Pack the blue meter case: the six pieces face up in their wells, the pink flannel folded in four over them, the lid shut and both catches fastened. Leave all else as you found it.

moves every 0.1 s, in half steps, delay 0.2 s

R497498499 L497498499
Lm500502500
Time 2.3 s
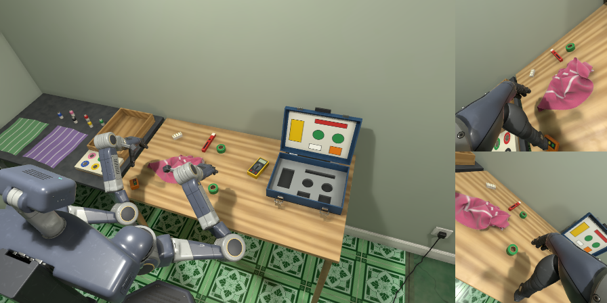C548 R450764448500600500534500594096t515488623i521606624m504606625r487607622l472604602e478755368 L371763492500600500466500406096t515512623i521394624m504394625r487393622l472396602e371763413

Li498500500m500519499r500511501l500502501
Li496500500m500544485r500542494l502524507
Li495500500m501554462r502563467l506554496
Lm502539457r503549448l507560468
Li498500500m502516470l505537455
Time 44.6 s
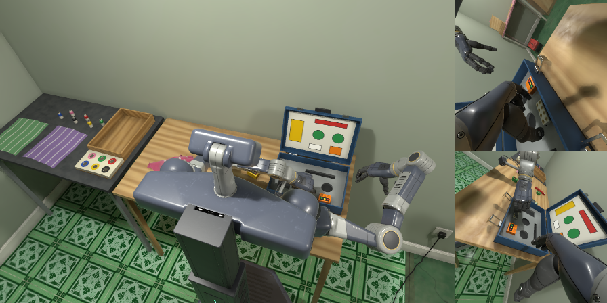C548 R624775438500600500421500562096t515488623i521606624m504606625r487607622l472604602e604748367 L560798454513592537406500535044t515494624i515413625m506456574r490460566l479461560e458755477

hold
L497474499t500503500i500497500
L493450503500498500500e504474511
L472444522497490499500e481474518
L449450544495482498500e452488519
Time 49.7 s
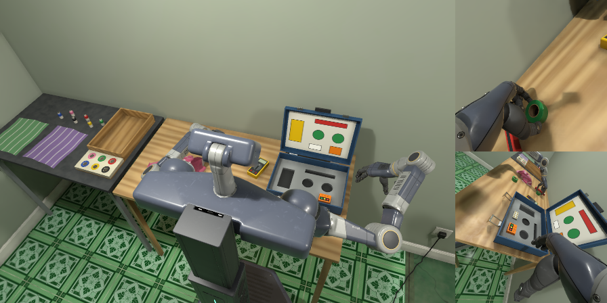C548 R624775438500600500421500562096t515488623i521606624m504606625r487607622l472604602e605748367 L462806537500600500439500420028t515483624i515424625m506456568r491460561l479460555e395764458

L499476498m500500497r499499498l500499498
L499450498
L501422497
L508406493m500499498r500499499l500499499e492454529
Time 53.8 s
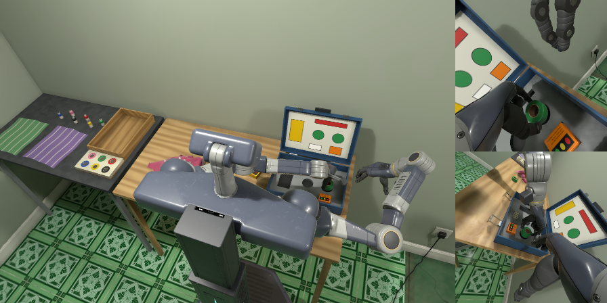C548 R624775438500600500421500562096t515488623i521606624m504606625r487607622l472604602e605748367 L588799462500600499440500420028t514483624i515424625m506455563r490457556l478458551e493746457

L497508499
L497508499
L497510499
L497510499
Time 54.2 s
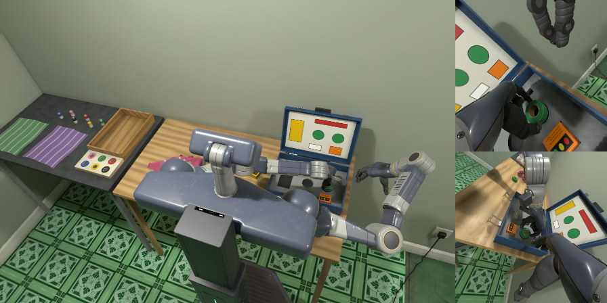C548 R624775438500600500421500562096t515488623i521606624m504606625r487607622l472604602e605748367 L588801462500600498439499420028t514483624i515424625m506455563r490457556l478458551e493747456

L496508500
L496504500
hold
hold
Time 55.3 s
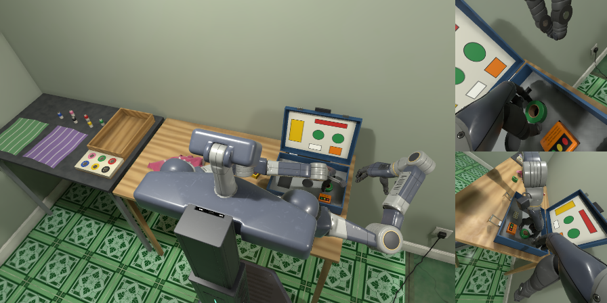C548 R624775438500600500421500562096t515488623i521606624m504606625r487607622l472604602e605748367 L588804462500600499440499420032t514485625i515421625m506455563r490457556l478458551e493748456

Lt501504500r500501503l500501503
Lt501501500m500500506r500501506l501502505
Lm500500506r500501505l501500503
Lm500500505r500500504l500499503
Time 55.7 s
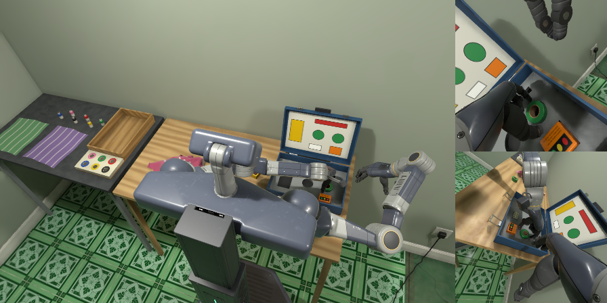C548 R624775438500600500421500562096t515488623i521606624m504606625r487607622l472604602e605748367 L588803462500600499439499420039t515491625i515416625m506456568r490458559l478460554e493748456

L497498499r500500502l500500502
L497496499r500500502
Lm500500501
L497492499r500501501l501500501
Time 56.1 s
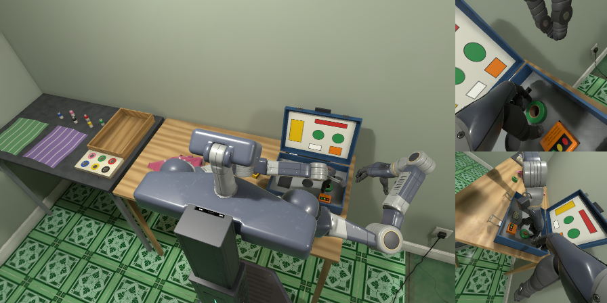C548 R624775438500600500421500562096t515488623i521606624m504606625r487607622l472604602e605748367 L588803462500600499440499420039t515490625i515416625m506456574r490459564l478460558e493748456

L497484499
L497476499l500501501
L496472500
L497474499e504482505
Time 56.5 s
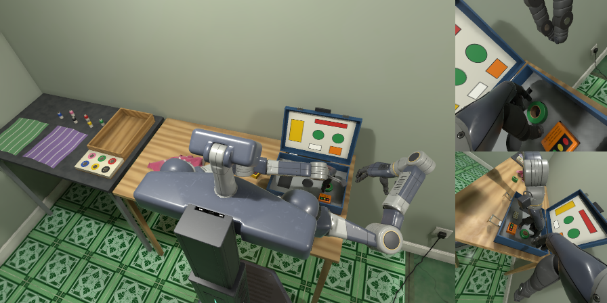C548 R624775438500600500421500562096t515488623i521606624m504606625r487607622l472604602e605748367 L588801462500600499439499420039t515490625i515416625m506456574r490460566l479460559e493747456

L497484499
hold
hold
L497474499i501501500
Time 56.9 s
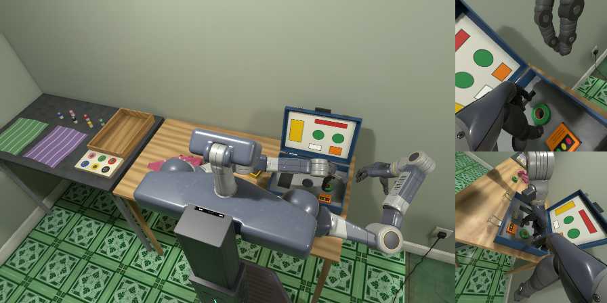C548 R624775438500600500421500562096t515488623i521606624m504606625r487607622l472604602e605748367 L588797462500600499440499420039t515490625i515416625m506456574r490460566l478461560e493745458

L492450501500498500500t500496500i501505500
L468442517500490500500i500505500
L439450535500480500500t500496500i500505500
L415470552500472500500t500497500i500505500
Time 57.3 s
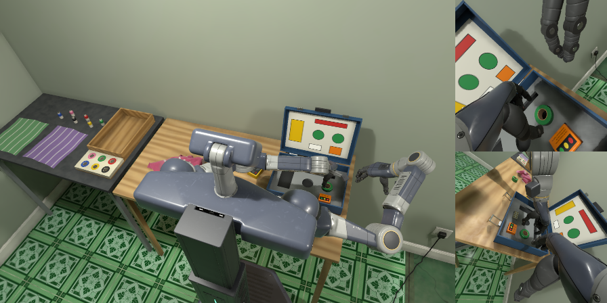C548 R625775438500600500421500562096t515488623i521606624m504606625r487607622l472604602e604748367 L587790463500600499441499419036t515488625i515419625m506456574r490460566l478461560e492742461

L400490562500468500500t500497500e437514551
L394500564498466501500t500496500i500502500e431514549
L394502564499466503500t500498500i500503500e432516540
L394500564501466502500t500493499i500508499m500500498r500499498l501499498e432518534
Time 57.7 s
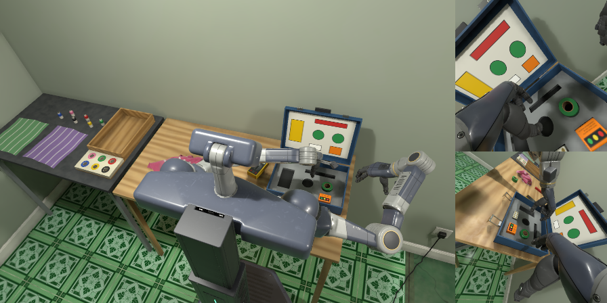C548 R624775438500600500421500562096t515488623i521606624m504606625r487607622l472604602e604748367 L568785475501600499459499409029t515484625i515425626m506456574r490460566l478461560e478745472

L394500564501466502500t500499500i500499500m499500500r500500501l501500500e430516530
L394502564501466502500m500500501r500500501e431516526
L394502564501464502500m500500501e430516520
L394500564498464501500e431514515
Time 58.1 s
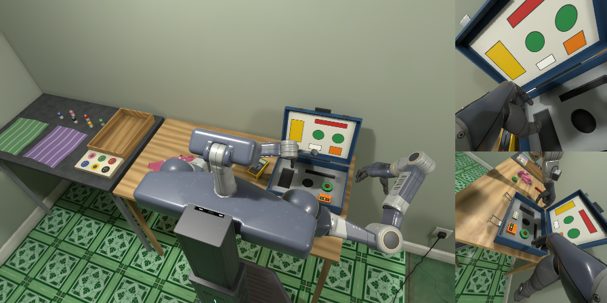C548 R624775438500600500421500562096t515488623i521606624m504606625r487607622l472604602e604748367 L546785489501600499484499401023t515480624i515427625m506456574r490460566l479461559e462749479

L396500564498466501500e432510512
L395500562501466502500e433508510
L395500562501466502500e435508505
L396500564501466502500e436508502
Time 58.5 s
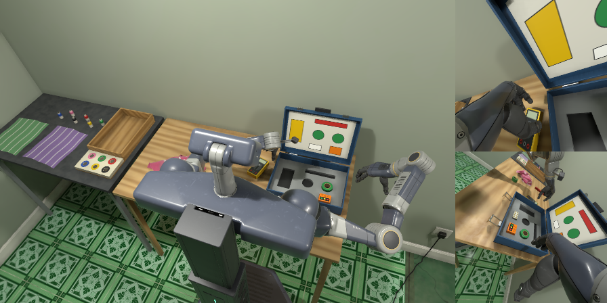C548 R624775438500600500421500562096t515488623i521606624m504606625r487607622l472604602e604748367 L523785503501600499510499401026t515482625i515425625m506456574r490460566l479461560e446752482

L396500564501466502500e439506499
L396498564500466500500e443502497
L396498564500466500500e447500496
L396500564501466502500e451498496
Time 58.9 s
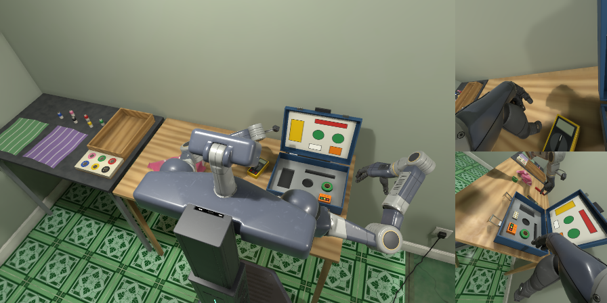C548 R624775438500600500421500562096t515488623i521606624m504606625r487607622l472604602e604748367 L500785518501600499536499407026t515482625i515425625m506456574r490460566l479461560e432753481

L396500564501466502500e455496495
L396498564500466500500e461494494
L396498564500466500500e465492495
L395500562501466502500e471488499
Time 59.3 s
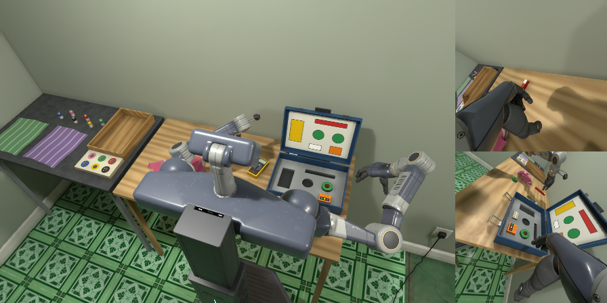C548 R624775438500600500421500562096t515488623i521606624m504606625r487607622l472604602e604748367 L477786532501600499559499419026t515482625i515424625m506456574r490460566l479461560e422752480

L397500561501468502500e477486501
L407504557503468501500e486488502
L421512549503470501500e497490503
L444532533500472500500
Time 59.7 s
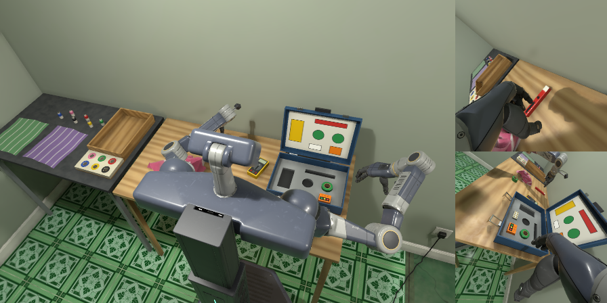C548 R624775438500600500421500562096t515488623i521606624m504606625r487607622l472604602e605748367 L455786546500600499577499437026t515482625i515424625m506456574r490460566l479461560e416750480

L470548516502476499500
L489550504503482501500
L497542499501488502500
L501524497
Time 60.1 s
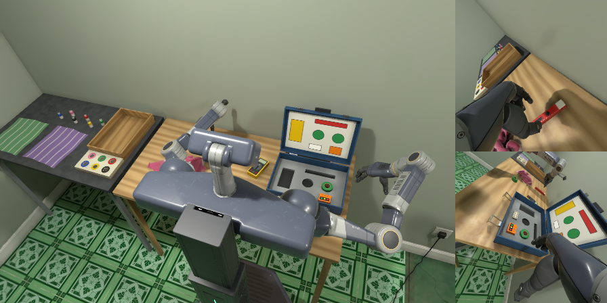C548 R624775438500600500421500562096t515488623i521606624m504606625r487607622l472604602e605748367 L445794552501600500588499453026t515482625i515424625m506456574r490460566l479461560e418752479

L499508498500498500500
hold
hold
L499498498
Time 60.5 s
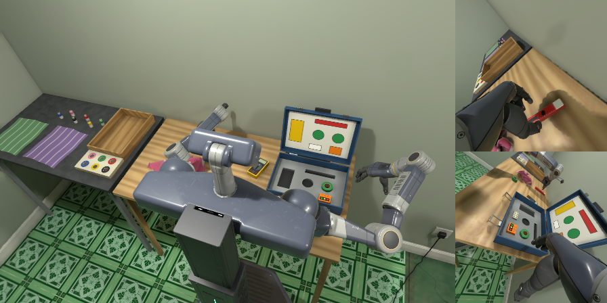C548 R624775438500600500421500562096t515488623i521606624m504606625r487607622l472604602e605748367 L445798552500600500590500457026t515482625i515424625m506456574r490460566l479461560e420753479

hold
hold
L501500497
hold
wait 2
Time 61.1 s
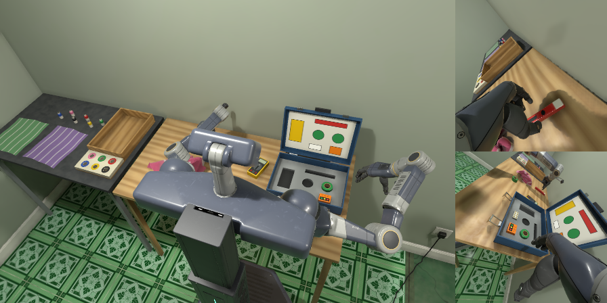C548 R624775438500600500421500562096t515488623i521606624m504606625r487607622l472604602e604748367 L445798552500600500590500457026t515482625i515424625m506456574r490460566l479461560e420753479

L495516493t500494500i500505500
L496534489502498499500
L497540493i500505500
L499534496t500495499i500504499
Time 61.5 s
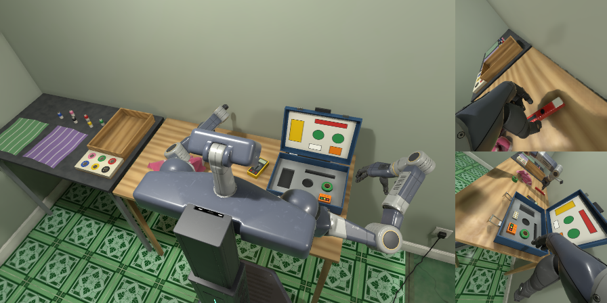C548 R624775438500600500421500562096t515488623i521606624m504606625r487607622l472604602e605748367 L445802551500600500590500457020t515477625i515428626m506456574r490460566l479461560e420755478

L499520498t500499500i500501500
Li500501500
hold
Lt500501500
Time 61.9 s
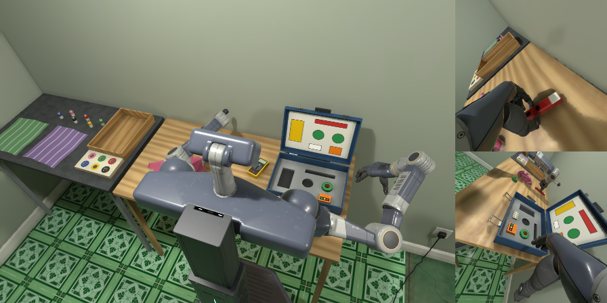C548 R624775438500600500421500562096t515488623i521606624m504606625r487607622l472604602e604748367 L445807551500600500591500458017t515475625i516431625m506457574r490460566l479461560e420757477

Lt500495500i500504500
hold
Lt500495500i500505500
Lt500495500i500505500
Lt500495500i500505500
Lt500498500i500503500
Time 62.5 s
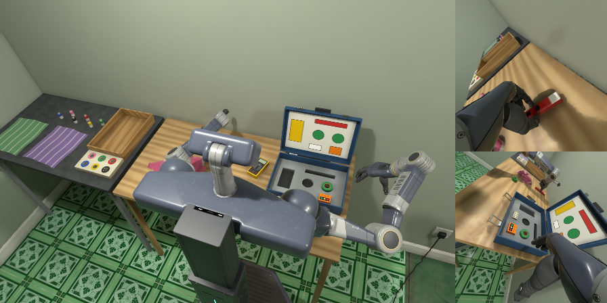C548 R624775438500600500421500562096t515488623i521606624m504606625r487607622l472604602e604748367 L445807551500600500591500458009t515470625i516435625m506457574r490460566l479461560e420757477

L497500499t500494498i500506498m500500499r500500499l500500499
Lt501488496i502513496m500500497r500500497l500500498
Lt502482494i503517494l501500497
Lm500500497r500500497
Li502517494m500500497r500500497l501500497
Lt501483494m500500497r500500497
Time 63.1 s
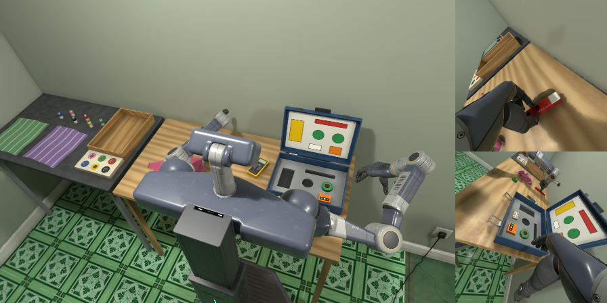C548 R624775438500600500421500562096t515488623i521606624m504606625r487607622l472604602e604748367 L445807551500600500591500458005t515468624i516438625m506456572r490460563l479461557e420757477

Lm500500497r500500497l500500498
L499494498m500500497r500500497l500500498
L499474498e497482508
L499448498m500500497r499499498l500499498
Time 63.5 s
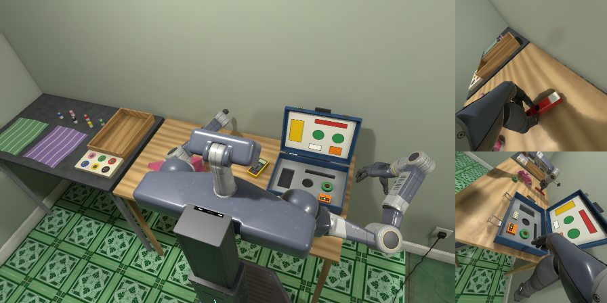C548 R624775438500600500421500562096t515488623i521606624m504606625r487607622l472604602e605748367 L445807551500600500591500458005t515467624i515438625m506456568r491460560l479461554e420757477

L500418496
L511400489498502501500
L542414470500514500500m500499498r500499499l500499499
L576442448500526500500e505488507
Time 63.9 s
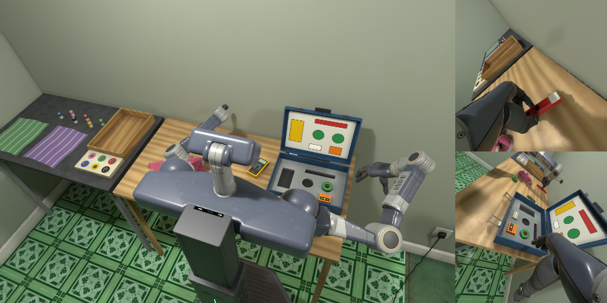C548 R624775438500600500421500562096t515488623i521606624m504606625r487607622l472604602e604748367 L445794551500600500591500457005t515467624i515438625m506456565r490460558l479460552e419751480

L594472434500532500500e515500505
L601492429498534501500r500499499l500499499e527510502
L604500428498536501500e538514502
L603500430500536500500e540510503
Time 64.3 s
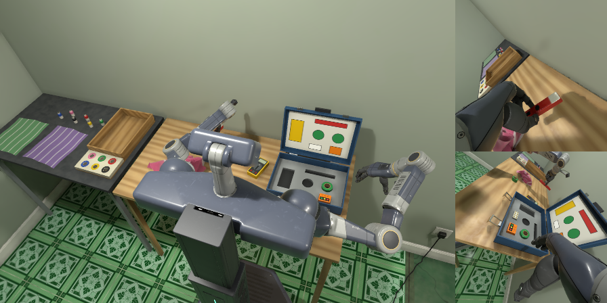C548 R624775438500600500421500562096t515488623i521606624m504606625r487607622l472604602e604748367 L463783539500600501580501441006t515467624i515438625m507455563r490459557l478459551e422750481

L603500428499534498500r499498500e547506505
L603500428499534498500e553504504
L603500430500534500500e560502504
L604498432498534501500e565498502
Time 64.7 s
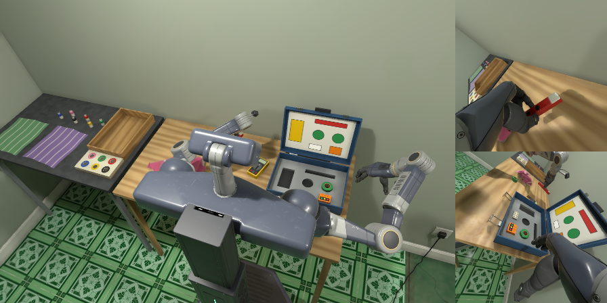C548 R624775438500600500421500562096t515488623i521606624m504606625r487607622l472604602e605748367 L486783524500600501562501421006t515467624i515438625m507455563r490457556l478458551e432752482

L606498436497536499500e569492500
L608498441499536498500e573488499
L610500447500534500500e578488495
L613498450500534500500e580484489
